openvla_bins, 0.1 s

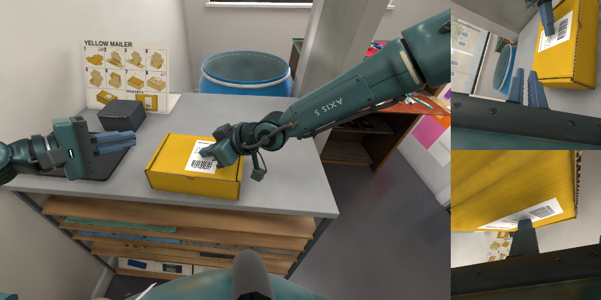R -53 6 518, -69 20 69, -48 59 -65, 0. L -213 -25 439, 74 -22 64, -5 92 38, 9. Base. Head 6 43. Camera 1301, 0 -73 -68

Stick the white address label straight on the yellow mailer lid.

127 123 119 128 128 128 2 128 128 128 128 128 128 21 128 128 128 128 128
